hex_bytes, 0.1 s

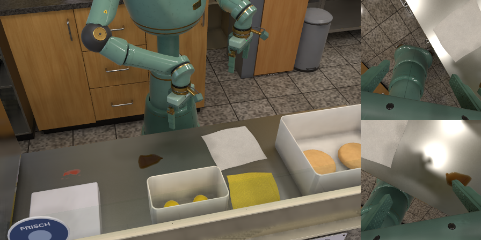R -5 915 1064, 0 100 0, -54 0 -84, 110. L 219 811 1263, 0 100 0, -54 0 -84, 110. Camera 1082, -1 66 75, 100 1 0

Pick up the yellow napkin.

8048008048018018023338058028047FF801800000
